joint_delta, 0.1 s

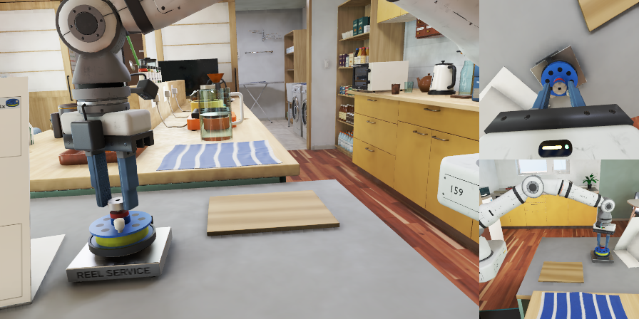R joints 0 55 57 0 68 -57, 768 1 95, 0 0 -100, -84 54 0, 35. Torso joints 478. Base. Camera 685 478 255, -19 -95 -24, -98 20 -5

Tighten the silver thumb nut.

R500501498500502220500 B500500500
